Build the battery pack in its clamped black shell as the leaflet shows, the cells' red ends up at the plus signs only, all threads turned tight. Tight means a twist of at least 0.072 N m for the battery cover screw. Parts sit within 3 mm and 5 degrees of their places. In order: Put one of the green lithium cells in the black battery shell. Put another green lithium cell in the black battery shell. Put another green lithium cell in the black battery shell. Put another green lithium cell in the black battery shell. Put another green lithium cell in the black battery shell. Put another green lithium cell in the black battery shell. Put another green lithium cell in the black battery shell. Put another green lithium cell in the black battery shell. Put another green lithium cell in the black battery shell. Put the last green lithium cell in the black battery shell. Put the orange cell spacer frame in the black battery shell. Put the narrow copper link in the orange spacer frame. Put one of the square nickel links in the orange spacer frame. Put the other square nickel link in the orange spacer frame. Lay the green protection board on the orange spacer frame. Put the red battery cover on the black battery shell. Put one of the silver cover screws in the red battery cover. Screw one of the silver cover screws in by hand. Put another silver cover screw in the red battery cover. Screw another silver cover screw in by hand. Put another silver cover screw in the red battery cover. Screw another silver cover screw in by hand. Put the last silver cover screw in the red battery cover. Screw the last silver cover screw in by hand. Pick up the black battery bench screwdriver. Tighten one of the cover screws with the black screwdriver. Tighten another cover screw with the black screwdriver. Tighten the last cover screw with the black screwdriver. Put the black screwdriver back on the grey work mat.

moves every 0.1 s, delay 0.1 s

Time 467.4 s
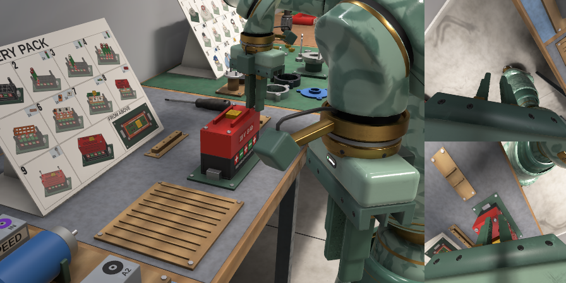C525 R522594489500600500585500448015e516537561 L530578342500600500480500598022e598542328

R500499501500438500500
R500500501500438500500
R501500500500438500500
R501499500500438500500
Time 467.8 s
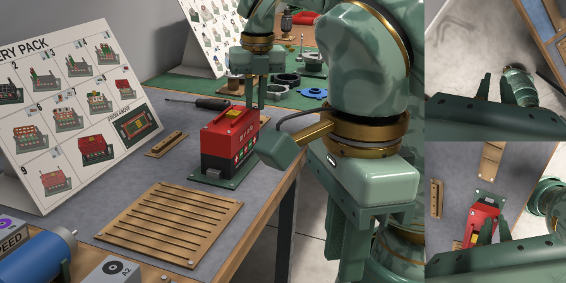C525 R521594489500600500594500534015e517532561 L530578342500600500480500598022e598542328

R500499500500439500500
R500500500500439500500
R500500500500438500500
R501499500500438500500
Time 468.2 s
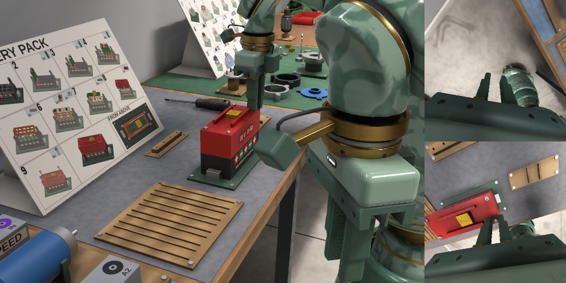C525 R521594489500600500532500595015e518527561 L530578342500600500480500598022e598542328

R501499500500438500500
R500499500500438500500
R500499501501442500500
R500499500501463500500
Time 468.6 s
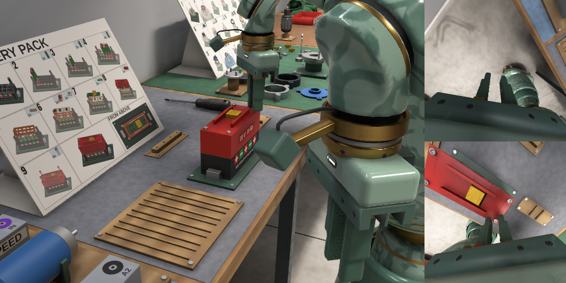C525 R521594489500600500446500584015e519523560 L530578342500600500480500598022e598542328

R501500500500486500500
hold
hold
R500499500500501500485
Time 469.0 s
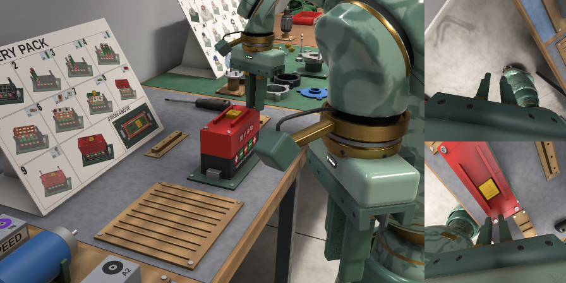C525 R522594489500600500429500570015e519523560 L530578342500600500480500598022e598542328

hold
R500499500500500500500
hold
R501500500500504500500
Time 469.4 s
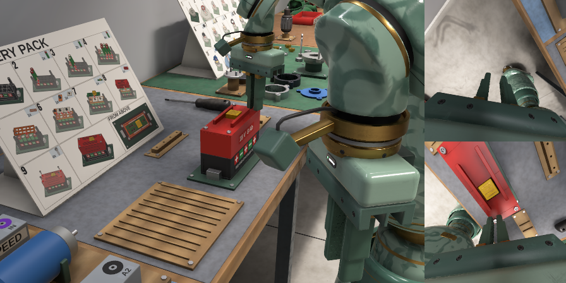C525 R522594489500600500429500571008e519523560 L530578342500600500480500598022e598542328

R501500500500525500500
R501500500500547500500
R501500500500559500500
R501500500500562500500
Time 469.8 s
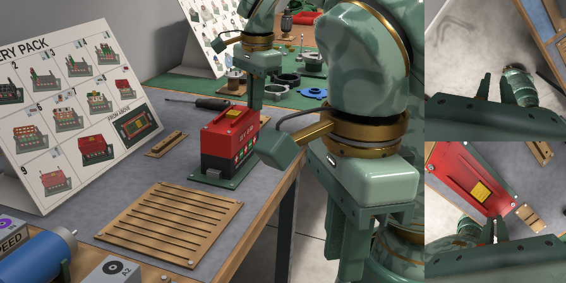C525 R521594489500600500467500594008e518525560 L530578342500600500480500598022e598542328

R501500500500562500500
R501500499499562500500
R501500499499562500500
R501500499499562500500
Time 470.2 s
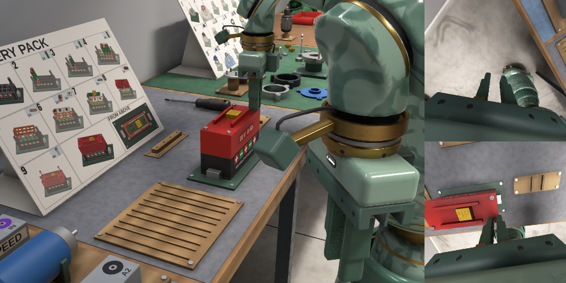C525 R521594489500600500544500590008e518528561 L530578342500600500480500598022e598542328

R501500499500562500500
R500500499500561500500
R500500499499561500500
R500500498499562500500
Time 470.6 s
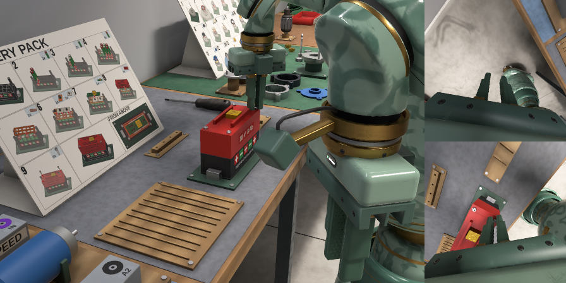C525 R522594490500600501599500511008e517534561 L530578342500600500480500598022e598542328

R500499498499562500500
R500499498500562501500
R499499499500562501500
R499499499500562501500e498519499
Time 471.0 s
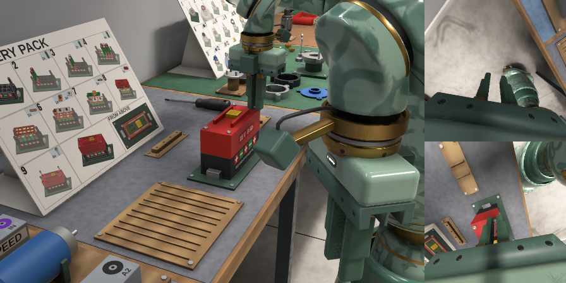C525 R522594489500600501570500429008e516540561 L530578342500600500480500598022e598542328

R499499499499562501500
R499499499499562501500
R499499499500561500500
R499499499500562500500
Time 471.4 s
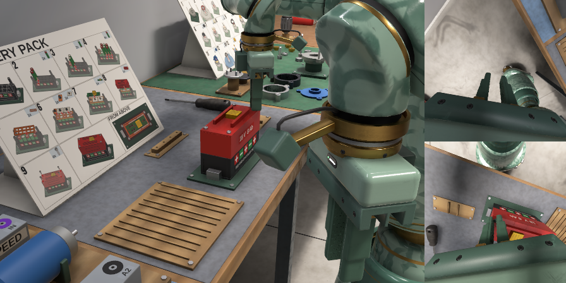C525 R522594489500600500489500401008e515548561 L530578341500600500480500598022e598542328

R499499499500562501500
R499499500500562501500
R499499500500562500500
R499499500500562500500
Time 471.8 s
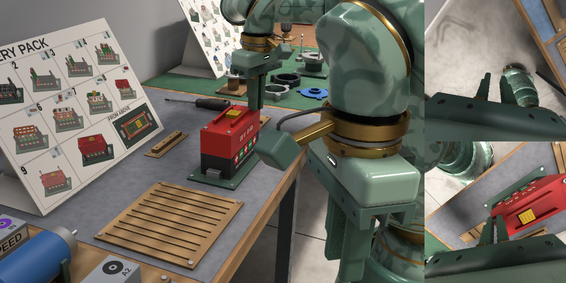C525 R522594489500600500422500438008e515553560 L530578341500600500480500598022e598542328

R500499500500562500500
R500499500500558500510
R500499500500537500507
hold
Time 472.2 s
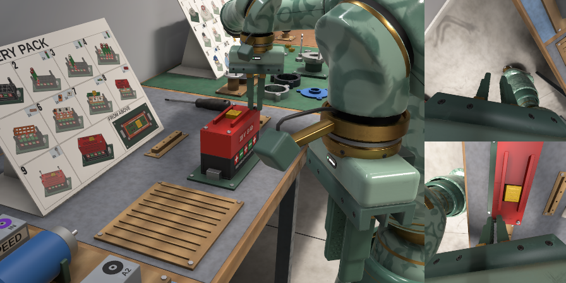C525 R521593489500600500404500528018e515561558 L530578342500600500480500598022e598542328

hold
R501500500500496500500
R501500501500475500500
R500500501500452500500
